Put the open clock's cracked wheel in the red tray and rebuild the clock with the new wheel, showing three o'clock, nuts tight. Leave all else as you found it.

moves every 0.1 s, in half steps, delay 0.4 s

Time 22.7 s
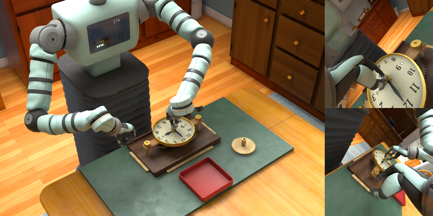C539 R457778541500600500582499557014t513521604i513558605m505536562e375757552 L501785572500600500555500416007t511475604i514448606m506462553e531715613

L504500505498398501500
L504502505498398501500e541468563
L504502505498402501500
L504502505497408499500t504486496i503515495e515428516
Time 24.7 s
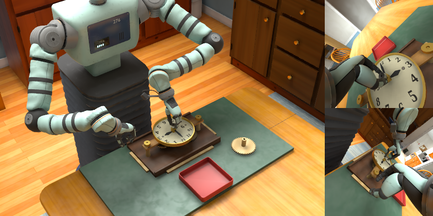C539 R457778541500600500582499557014t513521604i513558605m505536562e375757552 L501785572500600500432499574007t514474604i513448605m506462553e543732637

L498500501500516500500t500501500i500499500
L499500503500532500500t500501500i500499500
L501502502500548500500t500502500i500498500
L501502502500572500500t500502500i500498500e536452535
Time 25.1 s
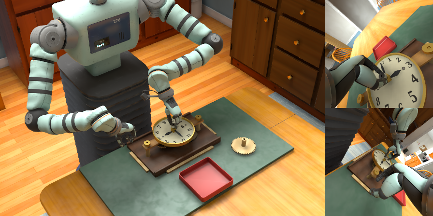C539 R457778542500600500582500557014t513521604i513558605m505536562e375757552 L501785572500600500432500574007t514474604i513447606m506462553e543733637

L499502503501594502500t500505500i501495499m500500501
L499502504501604502500t499504500i500496499m500501504
L501502504501602502500m500500505
L500500500499586503500m500500505e514416485
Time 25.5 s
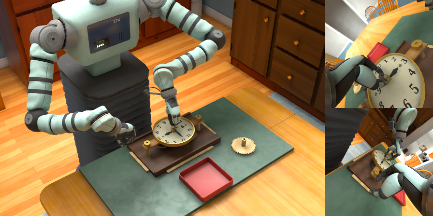C539 R457778542500600500582499557014t513521604i513558605m505536562e375757552 L501785572500600501458500591010t514476604i513445606m506462553e546730640

L500500500499568503500m500500505
L498500501501558502500m500501504e488408449
L500500500502554499500i500501500e482420449
L504500499499554498500e492484481
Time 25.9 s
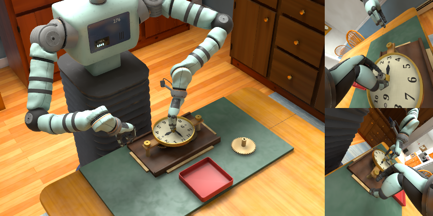C539 R457778542500600500582500557014t513521604i513558605m505536562e375757552 L501785573501600501532499595016t513480604i513441605m506463557e553716646

L500500500500556500500m499500501
L499500504501558502500
L499500504501568502500
L497502503500588500500
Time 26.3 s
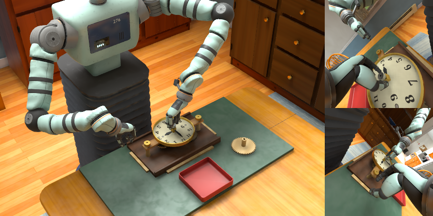C539 R457778541500600500582500557014t513521604i513558605m505536562e375757552 L501785572501600500570499572016t513480604i513441605m506464561e552700637

L496502501500600500500
L496502501500604500500
L498502501500604500500e448502426
L498502501499604498500
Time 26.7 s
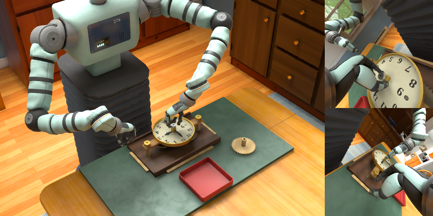C539 R457778542500600500582500557014t513521604i513558605m505536562e375757552 L502785573501600500596499529015t513480604i513441605m505464562e551710638

L499500503499606498500
L501502502501606496500
L501502502499604496500e446486448
L501502502499604496500
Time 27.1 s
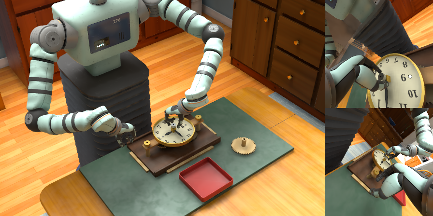C539 R457778541500600500582500557014t513521604i513558605m505536562e375757552 L501785572499600500588501452015t513480604i513441605m505464562e542716625

L501500502499604496500
L501502502499604496500e476486478
L503502501499606496500
L501502504499604498500
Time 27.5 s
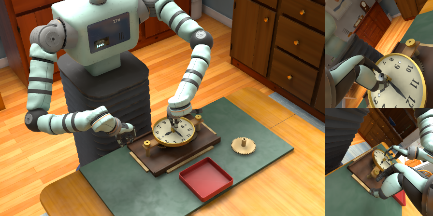C539 R457778541500600500582500557014t513521604i513558605m505536562e375757552 L501784572499600500525500403015t513480604i513441605m505464562e530715612

L501502502500604500500
L501502504500604500500
L501502502497602499500
L501502502497602499500
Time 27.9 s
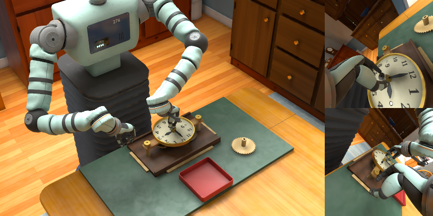C539 R457778541500600500582499557014t513521604i513558605m505536562e375757552 L501785572499600500447500415015t513480604i513441605m505464562e524715608

L501502504499578498500
L501502504499536498500
L501502502500508500500
Le501502502
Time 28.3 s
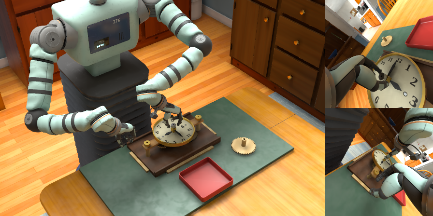C539 R457778541500600500582499557014t513521604i513558605m505536562e375757552 L501784572499600500402499479015t513480604i513441605m505464562e529720613

hold
hold
hold
Lt500496500i500504500
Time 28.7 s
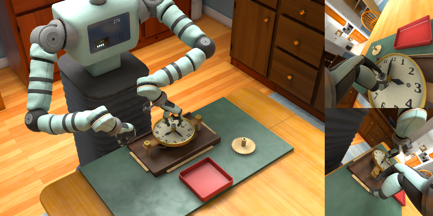C539 R457778542500600500582500557014t513521604i513558605m505536562e375757552 L501784572500600500400500506015t513480604i513441605m505464562e533727620

hold
Lt500496500i500505500
Lt500496500i500505500
Lt500496500
Lt500498499i500503499
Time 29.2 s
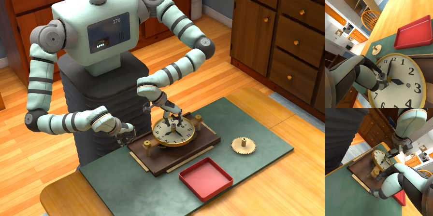C539 R457778542500600500582500557014t513521604i513558605m505536562e375757552 L501784572500600500400500505013t513479604i513443605m505464562e533728620

Lt500493498i501508498m500500498
Lt501488496i502512495m501500497
L501504502500476500500t501487496i502513495
L498504501500436500500t501486496i502514495m500500497
L498502501500408500500t502484495
L500500500500398500500m500500497
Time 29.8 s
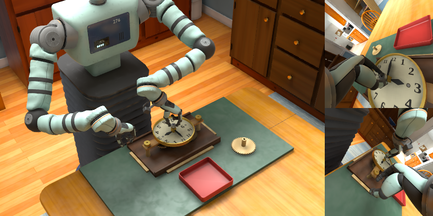C539 R457778541500600500582500557014t513521604i513558605m505536562e375757552 L501784572500600500400500505008t513476604i513447605m505464562e533728620

L500500500500398500500
L501500502500398500500t504485495i502514495m500500497
L501502502498396501500
L503502501498396501500
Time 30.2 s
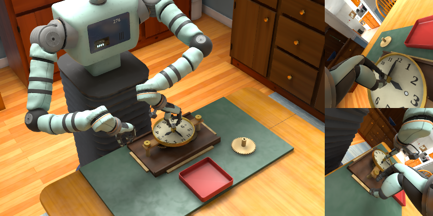C539 R457778542500600500582500557014t513521604i513558605m505536562e375757552 L501785573500600500407500464006t511475604i513449604m505464558e528720612

L503502501500398500500m500499498
L503502501500398500500
L503502503498398501500
L503502503499396503500
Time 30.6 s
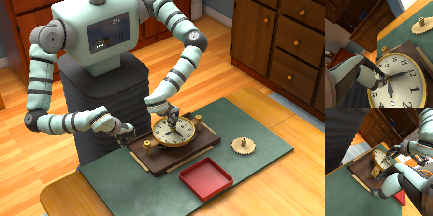C539 R457778541500600500582499557014t513521604i513558605m505536562e375757552 L501785572500600500460500408006t511474604i513448605m505464555e524714608

L503502503501396502500
L503502503500398500500
L504502505498398501500e560492565
L504502505498396501500
